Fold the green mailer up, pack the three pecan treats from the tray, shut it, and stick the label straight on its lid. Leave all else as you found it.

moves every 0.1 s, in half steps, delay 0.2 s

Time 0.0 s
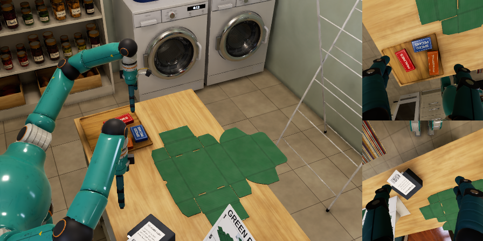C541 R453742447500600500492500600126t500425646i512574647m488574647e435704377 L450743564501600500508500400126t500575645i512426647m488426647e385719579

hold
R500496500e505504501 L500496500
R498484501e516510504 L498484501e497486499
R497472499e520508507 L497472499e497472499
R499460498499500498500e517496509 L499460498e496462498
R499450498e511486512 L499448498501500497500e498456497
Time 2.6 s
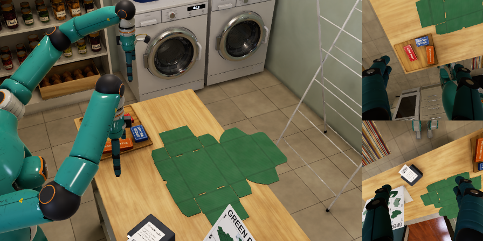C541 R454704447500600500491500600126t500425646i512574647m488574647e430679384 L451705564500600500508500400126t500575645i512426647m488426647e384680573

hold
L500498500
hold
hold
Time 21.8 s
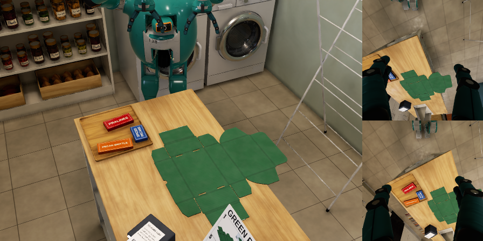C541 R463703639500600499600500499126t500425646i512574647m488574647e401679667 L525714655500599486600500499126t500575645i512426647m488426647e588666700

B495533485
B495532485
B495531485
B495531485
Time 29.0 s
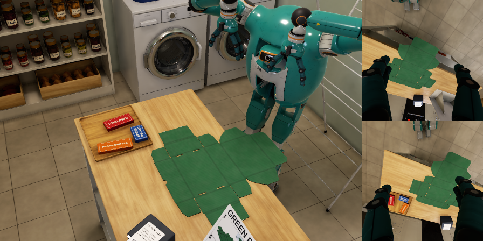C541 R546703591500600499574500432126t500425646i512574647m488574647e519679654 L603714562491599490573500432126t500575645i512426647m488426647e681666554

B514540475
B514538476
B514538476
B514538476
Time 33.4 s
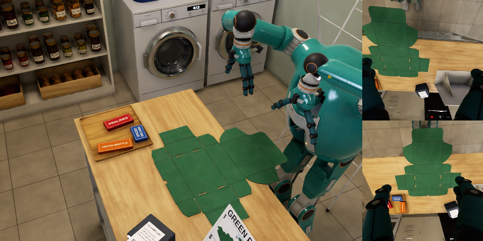C541 R552703538500600500542500409126t500425646i512574647m488574647e553679605 L594714489488599494541500409126t500601627i512400630m488400630e661666449

hold
Rt500496498i500504498m500504498
Rt500487492i500514493m500514493
Rt500479486i500522487m500522487
Rt500478483i500523484m500523484
Rt500485487i500517488m500517488
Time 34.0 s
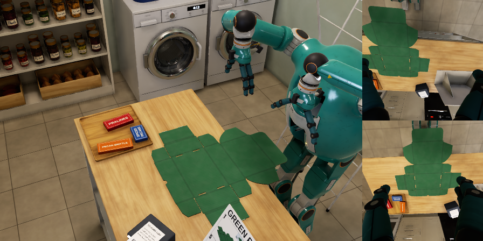C541 R552703538500600500542500409126t500420643i512578645m488578645e553679605 L594714489488599494541500409126t500601626i512398629m488398629e661666449

Ri500509493m500509493
Rt500497497
hold
R498502501500498500500 L499502498500498500500
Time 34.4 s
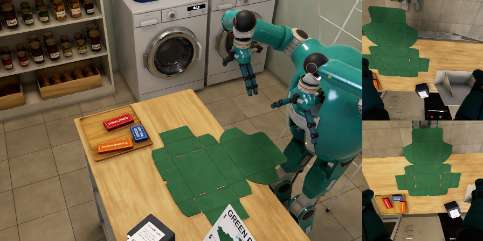C541 R552703538500600500542500409126t500399627i512602629m488602629e553679605 L594714489488599494541500409126t500601626i512398629m488398629e661666449

R486518508500488500500e497500515 L487516494500488500500
R471540514500476500500e494500534 L470536485502476499500
R449568524500462500500e491502549 L451558475502462499500
R435590531500450500500e488508555 L437578467502448499500
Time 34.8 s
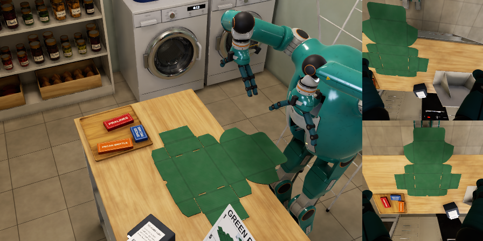C541 R550706539499600500547500412126t500398626i512602629m488602629e553679606 L592716487488599494547500412126t500601626i512398629m488398629e660666449

R429596536500442500500e485524550 L430582466502442499500
R427598537500442500500e480548541 L431584464502442499500
R429594536498442501500e480556534 L431582464501442502500
R429598536500442500500e482560529 L431586464501442502500
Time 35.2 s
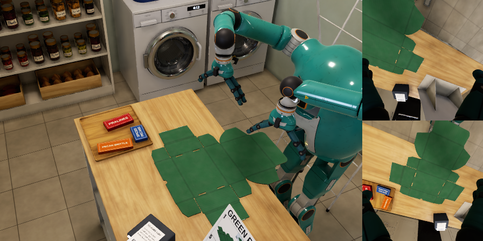C541 R536726546500600500577500436126t500398626i512602629m488602629e550682617 L578733480493599492577500436126t500601626i512398629m488398629e650670450

R429598536500442500500e484558525 L431586464503442501500
R428598535500442500500e487554521 L430584462503442501500
R428598535499442503500e490554515 L430584462502442499500
R429598536499440503500e493562511 L431586464502442499500
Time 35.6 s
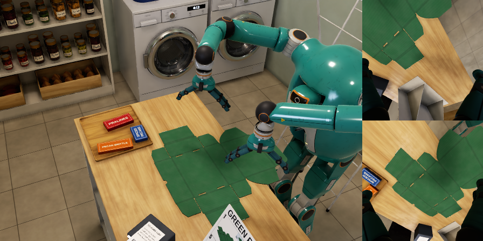C541 R520747553501600500597499475126t500398626i512602629m488602629e546694623 L563751472497600491597501476126t500601626i512398629m488398629e636677453

R429594536498440501500 L431582464501444502500
R430600535500444500500 L433586464501444502500
R443582528501452502500 L442570471501452502500
R461556520501466502500 L458548478501466502500
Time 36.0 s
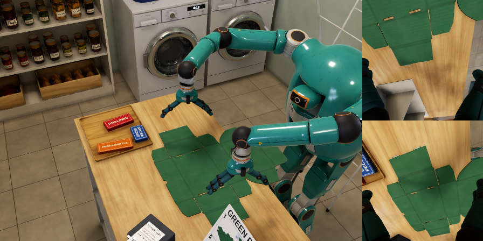C541 R504769561501600499598499520126t500398626i512602629m488602629e544707625 L548770464502600492598500520126t500601626i512398629m488398629e620690458

R479528512499482503500 L478524490501482502500
hold
R500500500500498500500 L500500500498500501500
hold
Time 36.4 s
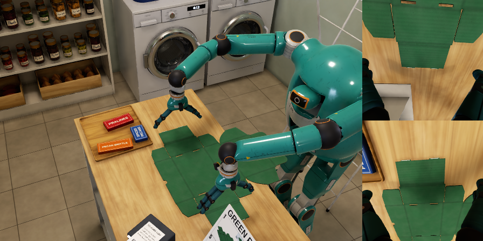C541 R497779565500600500592500540126t500398626i512602629m488602629e544715623 L540779460503600494591500540126t500601626i512398629m488398629e611702465

hold
R501536497502500499500 L496536500499500503500
R502570496502500496500 L496570500
R503584498 L498584501499500503500e490542506
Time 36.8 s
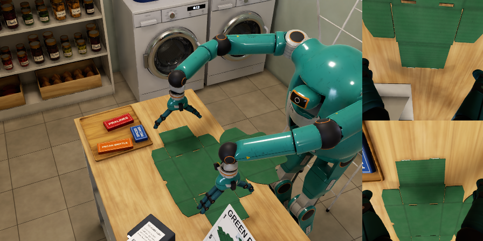C541 R497780565500600500591500541126t500398626i512602629m488602629e544715623 L540780460502600493591501540126t500601626i512398629m488398629e611702465

R499568498 L496566500e491532508
R500548500 L500546500e492528507
R501534502 L503536501e496524505
R500520500 L499522498e497514502
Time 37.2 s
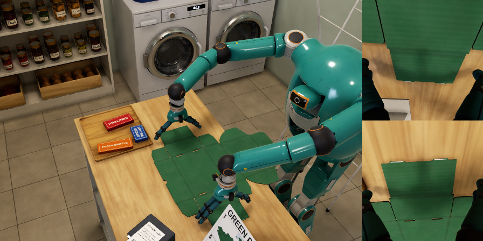C541 R497796564502600501591497541126t500398626i512602629m488602629e544723620 L539796460501600493591502540126t500601626i512398629m488398629e609710466

R503518501 L497518499
R515510505 L488512495
R528506512500502500500e498492536 L476512491500502500500
R548504519502510499500e498488552 L472510491497510499500i500502501
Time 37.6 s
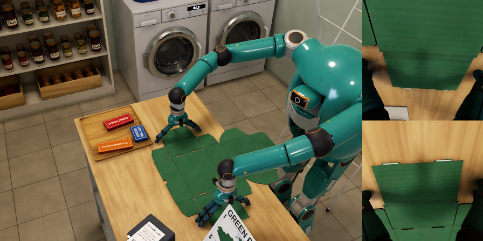C541 R498800564501600501591499541126t500398625i512602629m488602629e545726619 L539799460501600493591502540126t500602625i512397628m488397629e608714467

R563504521501518497500e501488562 L475510493495518499500m500501500
R569504520501520497500 L479510496492522498500i500503502
R571504519501522497500 L482510501492522498500
R571504515501522497500 L483512503492524498500
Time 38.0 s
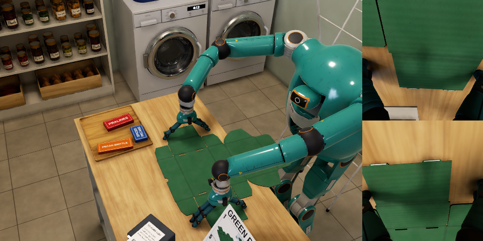C541 R509800568501600500595499532126t500397625i512603628m488603628e544724629 L534799458501600491594502533126t500602625i512398629m488398629e604719473

R570504510501522497500 L483512503494526497500
R571504508501522497500 L484512505494524497500m500497498
R572504505501522497500t500501501 L486512504492524498500
R570504501502522499500t500502501 L487512505492526498500
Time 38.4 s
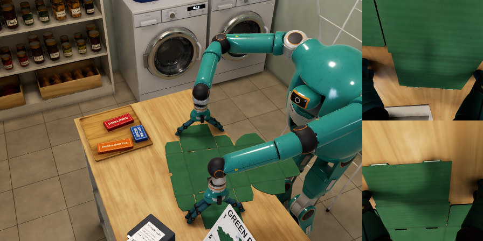C541 R524800571501600500599499517126t500397625i512603628m488603628e546723639 L531799458500599485598503518126t500602625i512398629m488400630e601722479

R571502499501522497500 L485512506495526499500
R571502496501522497500 L483512507495526499500i500500499m500501501
R570502494501522497500e500500500 L486512508493526500500t500499501i500500499
R571502491500522496500e499500494 L487512510493526500500i500499499
